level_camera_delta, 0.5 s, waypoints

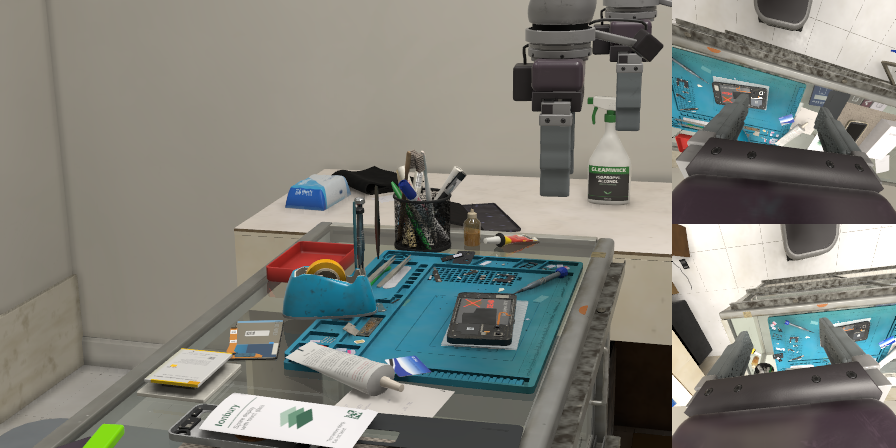R 368 256 1432, 0 100 0, -24 0 -97, 94. L 224 266 1150, 0 100 0, -24 0 -97, 94. Base. Camera 486, -1 26 96, 100 3 0

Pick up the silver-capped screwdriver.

R500500501 L500500501 B570386460
